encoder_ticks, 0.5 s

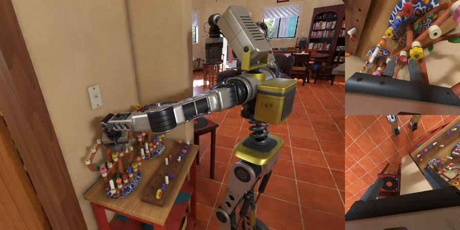R joints 151 27 -108 93 -36 101 -118, 327 -97 1329, 0 0 -100, 0 100 0, 110. L joints 76 83 -90 75 112 -59 -52, 447 526 957, 34 -25 -91, 58 82 0, 34. Torso joints 477. Base. Camera -334 864 1456, 68 -62 -38, -69 -72 -6
3770,2354,817,3107,1637,3193,709,110,2908,2998,1022,2903,3327,1380,1459,34,477,0,0,2048

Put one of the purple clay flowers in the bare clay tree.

3770,2354,817,3107,1637,3193,709,110,2885,3152,1025,3182,3202,1440,1693,29,477,0,0,2048
